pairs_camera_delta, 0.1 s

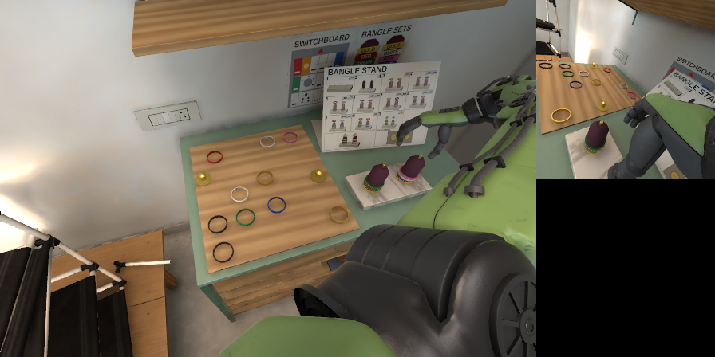R 423 -89 701, -16 71 69, -81 -49 32, 74, tips 14 2 124, 21 91 125, 4 91 125, -13 92 121. Base. Head -37 53. Camera 705, 0 -60 -80

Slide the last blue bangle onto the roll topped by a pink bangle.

position x=-43 y=+15 z=-7 rotation rx=-7.0 ry=-5.3 rz=+4.6 grip=+1 thumb thumb_x=+0 thumb_y=+0 thumb_z=+0 index index_x=+0 index_y=+1 index_z=+0 middle middle_x=+0 middle_y=+0 middle_z=+0 ring ring_x=+0 ring_y=+1 ring_z=+1 | base forward=+0 left=+0 turn_left=+0.0
